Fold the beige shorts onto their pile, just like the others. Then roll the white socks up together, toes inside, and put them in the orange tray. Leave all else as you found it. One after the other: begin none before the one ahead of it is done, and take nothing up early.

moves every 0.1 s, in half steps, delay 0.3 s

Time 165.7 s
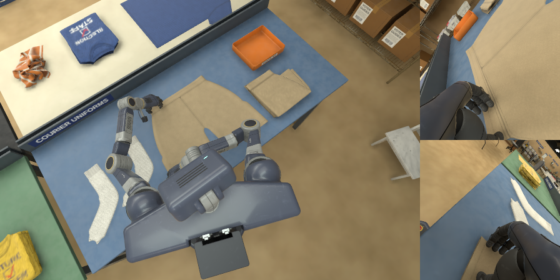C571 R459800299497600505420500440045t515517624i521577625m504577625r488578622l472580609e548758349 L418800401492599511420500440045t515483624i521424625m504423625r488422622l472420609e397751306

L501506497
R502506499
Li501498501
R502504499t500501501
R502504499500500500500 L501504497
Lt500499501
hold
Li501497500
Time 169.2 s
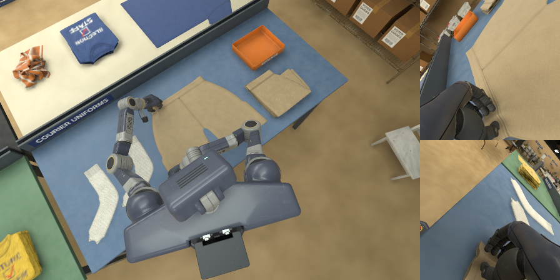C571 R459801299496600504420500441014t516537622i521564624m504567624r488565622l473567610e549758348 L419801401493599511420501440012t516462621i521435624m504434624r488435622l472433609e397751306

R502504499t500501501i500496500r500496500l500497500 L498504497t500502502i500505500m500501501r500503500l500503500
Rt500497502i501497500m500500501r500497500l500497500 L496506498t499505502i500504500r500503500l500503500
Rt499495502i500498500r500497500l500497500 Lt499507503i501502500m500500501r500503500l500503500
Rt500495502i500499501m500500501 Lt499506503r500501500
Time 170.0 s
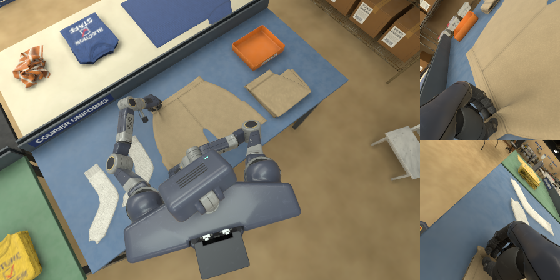C571 R459801299496600504420499441004t516541621i520558624m504562624r488559622l473561610e549758348 L419801401493599511420501440006t516460622i521439624m504439624r488441622l472439609e397751306

R502506499t501506498i500498499m500497499
R502504499t501511496i500495499m500496499 Lt502485494i499510497m500505498r500501500l500501500
Rt502514494i500493498m500496499r500499500 Lt502485493i499511496m500505498
Rt503522489i499488495m500494497l500499500 Lt503478489i499515494m500507497r500501500l500501500
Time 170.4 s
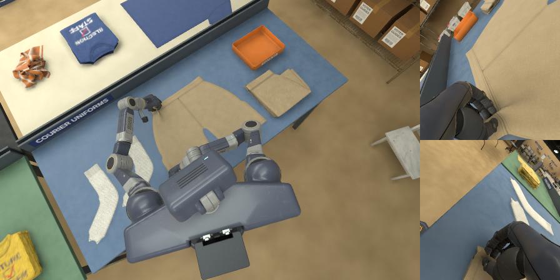C571 R459801299496600504420499441002t516543622i521558624m504560624r488558622l473560609e549758348 L419800401493599511420501440003t515458622i521440625m504440624r488442622l472440609e397751306

R502506499t503524487i499486494m500493497r500499500 L498506497t504477488i500516494m500507497r500501500l500501500
Rr500499500l500499500 Lt504477488r500501500
Lt504476488i499517494r500501500l500501500
Ri500485495l500499500 L498508497m501508497r500501500l500501500
Rt504524487m501493497r500499500 Lt503476487r500502500l500502500
Lt504475487i500518493m501509497
R502504499t503525487i499485494r500499500l500499500
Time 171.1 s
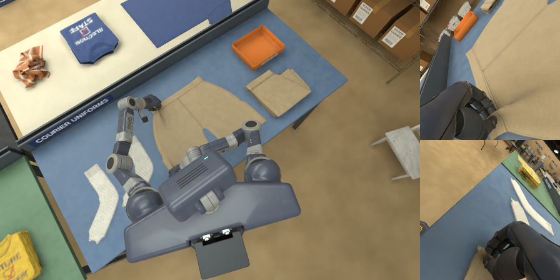C571 R459801299496600504420499440000t516545621i521558624m504559624r488557622l472559609e549758348 L419800401493599511420501440000t515456621i520440625m504442624r488444622l472442609e397751306

Rt503525487m500493498r500499500 Li500519493r500501500
Rl500499500 Ll500501500
Ri498484494 L500508496t503474486r500501500
Rt503525487m501492497r500499500l500499500 Lm500509496
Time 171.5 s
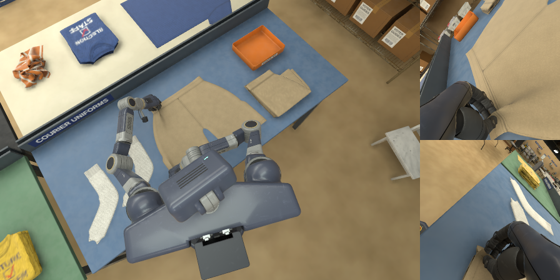C571 R459801299496600504420499441000t516545621i522558624m504558624r488555622l472557609e549758348 L418800402493599511420501440000t516456622i522441625m504442625r488446622l472444609e397751306

Lr500501500
R504498500t503526486r500499500l500499500 L500504496i498519492
R508482502i498483493r500499500l500499500 L501498497l501501500
R507466505t503526486 L502490499
R510456506m500492496 L505480501
R514452508499500503500r500499500 L505474501501500502500
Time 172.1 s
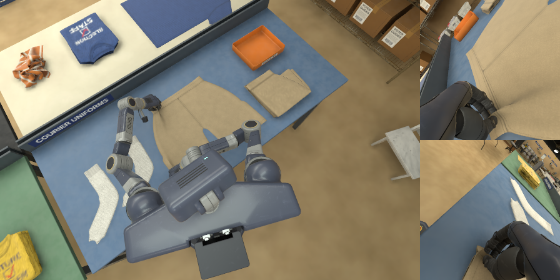C571 R459800299496600504420500440000t516545622i522558625m504557625r488554622l472556609e549758349 L419800401493599511420501440000t515456622i520441625m504443625r488447622l472445609e397751306

R518450510t503526486l500499500 L508472502
R519448512499500503500 L509474504
R521446513i497482493 L510474506501500502500
R525446518497500502500e525474511 L510474506
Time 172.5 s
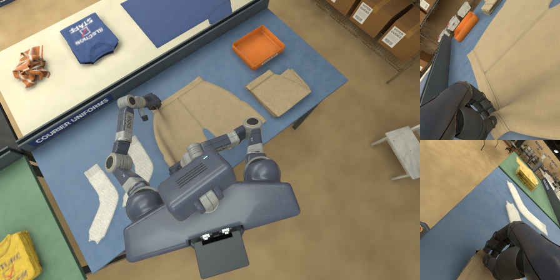C571 R461792301496600504420499441000t516546622i523558625m504557624r488554622l472556609e550755350 L419797402492599511420500441000t515456622i519440625m504443624r488447622l473446609e397750307

R526448520497500502500e531476510 L512474505501500502500
R528450521498500504500i499481492e534480503 L513474506
R531450521498500504500t504526485m501492497 L513476506499500503500
R536452525498500504500r500499500 L513478506
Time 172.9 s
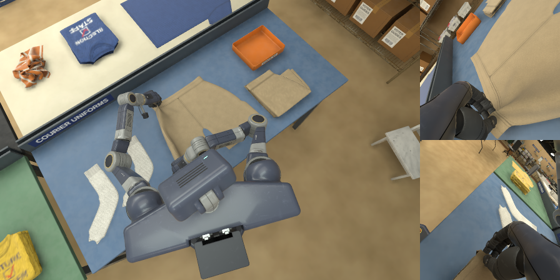C571 R465780304494600503420497441000t515546622i521558625m504556624r488553622l472555609e555750353 L421792403491599511420499440000t515456622i519440625m504443624r488447622l473446609e397748308

R537454527496500505500 L514478508501500502500
R540458528496500505500t503527485l500499500 L514480508501500502500
R540460528496500505500 L516482507500500504500
R541464530496500505500 L514482508
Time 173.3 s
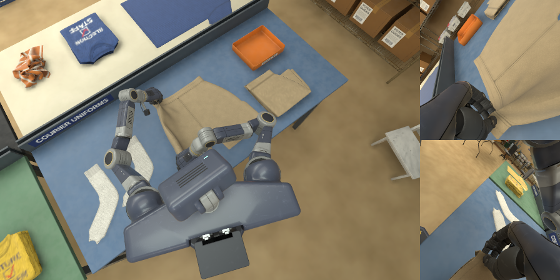C571 R473768310490600501420492441000t516546622i524557625m504556625r488553622l472555609e566746352 L424786405490599511420498440000t515456622i519440625m504443624r488447622l473446609e398744311

R541468530496500505500 L515484510499500503500
R540470528496500505500 L514486508499500503500
R537474527496500505500e539502479 L514488508
R535480524496500505500e533504478 L513490506499500503500
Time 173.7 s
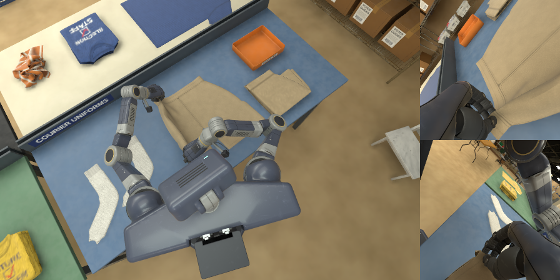C571 R481761316486599498420488441000t516546622i524557625m505556625r488552622l472554609e574747349 L426783407487599511420497440000t515456622i519440625m504443624r488447622l473446609e399742313

R531482521496500505500e527504479 L512490505
R522488515 L506492503501500502500
R510494506 L503496501
hold
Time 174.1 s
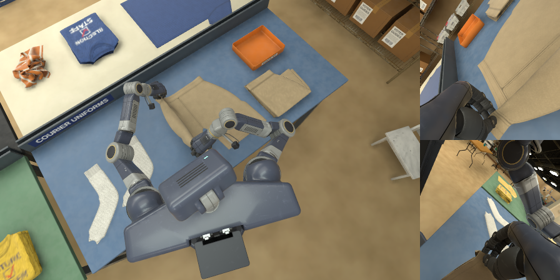C571 R489755322482598495421482442000t516546622i524557625m505556625r488552622l472554609e583748344 L429780409486598510420495441000t515456622i519440625m504443624r488447622l473446609e401740316

hold
hold
hold
hold
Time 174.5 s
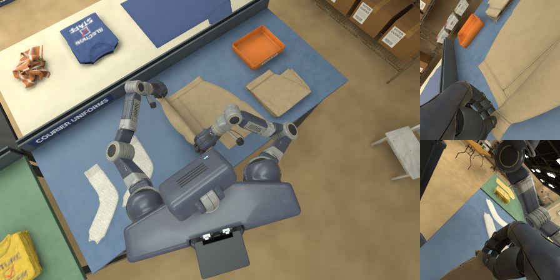C571 R492753324481598493421480442000t516546622i524557625m505556625r488552622l472554609e585748342 L430780410485598511420494441000t515456622i519440625m504443624r488447622l473446609e402739317

R498500497 L498500497
hold
hold
hold
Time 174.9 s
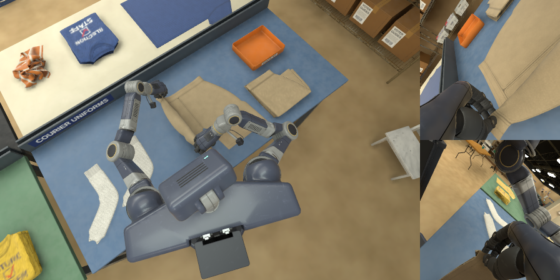C571 R492753324481598493421481442000t516546622i524557625m505556625r488552622l472554609e585748342 L430780410485598511420494441000t515456622i519440625m504443624r488447622l473446609e401739316

hold
hold
hold
hold
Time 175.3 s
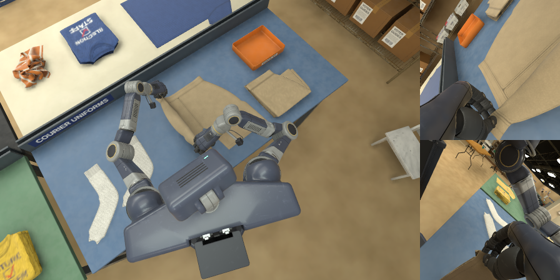C571 R491754324481598493421481442000t516546622i524557625m505556625r488552622l472554609e585748342 L430780410485598511420494441000t515456622i519440625m504443624r488447622l473446609e401739316

hold
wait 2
B502496500
B506486500
B512472500
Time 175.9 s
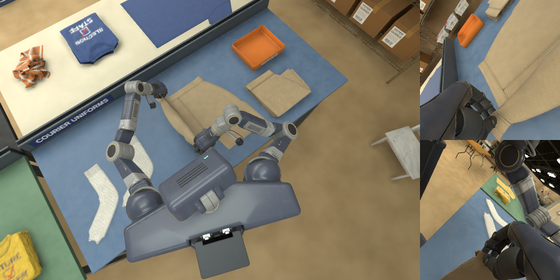C571 R491754324481598493421481442000t516546622i524557625m505556625r488552622l472554609e585748342 L430780410485598511420494441000t515456622i519440625m504443624r488447622l473446609e401739316

B516459500
B519450500
B521446501
B522447501
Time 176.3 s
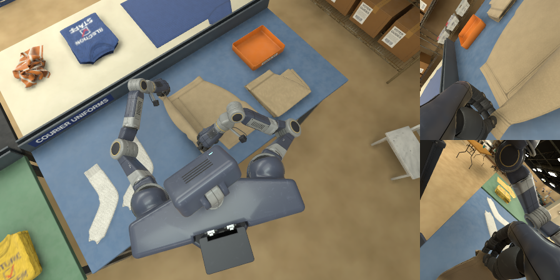C571 R500753331481598494421481442000t516546622i524557625m505556625r488552622l472554609e595748349 L438780417486598511420495441000t515456622i519440625m504443624r488447622l473446609e411739324

B520451501
B516459500
B511471500
B506484500
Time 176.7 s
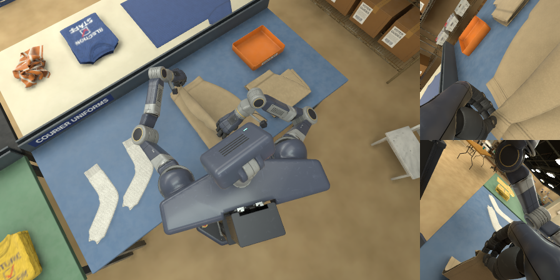C571 R521754346481598493421480442000t516546622i524557625m505556625r488552622l472554609e614748364 L459780432485598511420494440000t515456622i519440625m504443624r488447622l473446609e431739338

hold
hold
hold
R503500501
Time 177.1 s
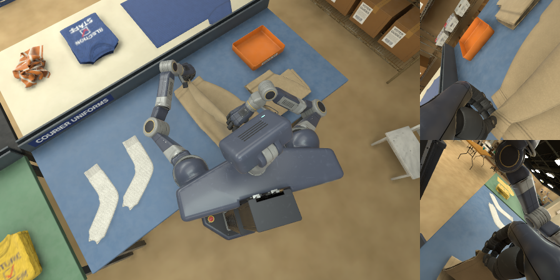C571 R528754351481598493421480442000t516546622i524557625m505556625r488552622l472554609e621748370 L467780437485598511420494440000t515456622i519440625m504443624r488447622l473446609e438739343

hold
hold
hold
hold
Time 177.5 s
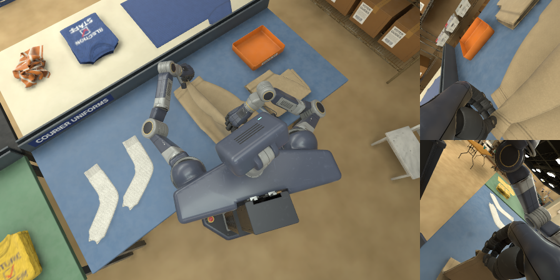C571 R527754351481598493421481442000t516546622i524557625m505556625r488552622l472554609e621748369 L466780436485598511420494440000t515456622i519440625m504443624r488447622l473446609e438739343

hold
hold
hold
R514504508499500503500 L505502501499500503500
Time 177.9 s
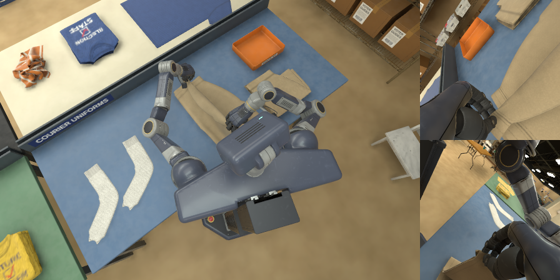C571 R528754351481598493421481442000t516546622i524557625m505556625r488552622l472554609e621748369 L466780437485598511420494440000t515456622i519440625m504443624r488447622l473446609e438739343

R526510517496500505500 L506504503499500505500
R535514524494500506500 L510504506498500508500
R537516527495500507500 L510504506499500510500
R538520529495500507500 L511508507499502510500i501520492
R541522530495500507500e521526457 L509510507499500510500
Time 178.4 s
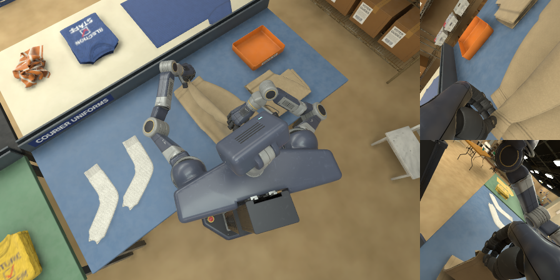C571 R531755354479597491422477442000t516546622i524557625m505556625r488552622l472554609e625753363 L467781437482598510420492440000t515456622i519440625m504443624r488447622l473446609e440738345

R542526531495500507500e519524457 L511510507497500511500t504474486
R543530533493500509500e512524458 L511512507497500511500r500501500
R544534532493500509500 L511514507497502511500
R543536530493500509500 L511514507495502512500t502474486
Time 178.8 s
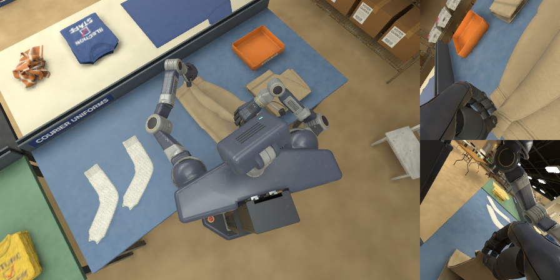C571 R539759359473596488423471443000t516546622i524557625m505556625r488552622l472554609e628758356 L469782439476597509421486441000t517455622i522441626m504443624r488447622l473446609e442737347

R541538530493500509500 L511514507495500512500
R538540529493500509500 L510516506497500511500
R534544526493500509500 L509516507497502511500m501509497
R533546525492498507500e509498488 L509516507497502511500
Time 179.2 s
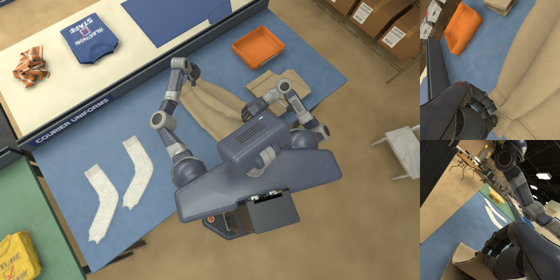C571 R548766367466592483425462445000t516546622i524557625m505557625r488552622l472554609e630765346 L471785441468594506422477442000t518455622i523441626m504444624r488448622l473446609e448735351

R531548521494498506500e518486494 L507516505497500511500t502474486l500501500
R529548522495500507500e510494494 L507516505496500509500i496521492m500509496
R526548520495500507500e500504496 L506516506496502509500t502473486r500501500
R524548516496500505500e501498502 L505516504496502509500i497522491
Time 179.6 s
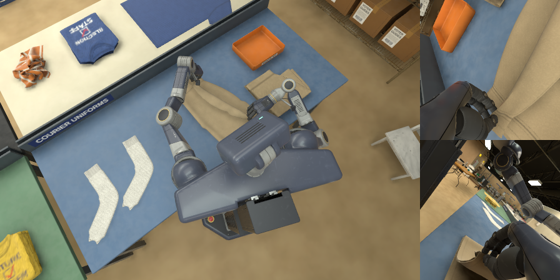C571 R556776373460589477429454447000t516546622i524557625m505557625r488552622l472554609e630768340 L473789443460592504424469443000t518455622i523440626m504444625r488448622l473446609e454734354

R519546512496500505500e507490505 L504516502498500508500l500501500
R516542511496500505500e504494507 L503514501497500506500t504474485r500501500
R513538511498500504500e495502507 L502512499497502506500m501508496
R511534507498500504500e492504507 L502510499499502505500
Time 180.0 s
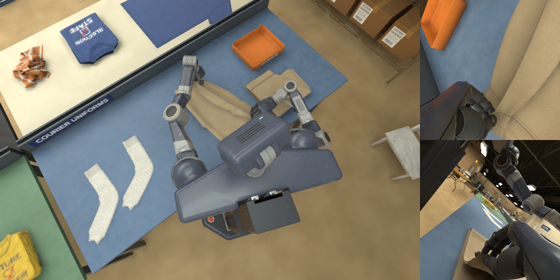C571 R562788378454585473432447449000t516546622i524557625m504557625r488552622l472554609e632766339 L474794445453588501426461445000t515454622i516440626m503445625r488449622l473447609e464732358

R505520501
hold
hold
hold
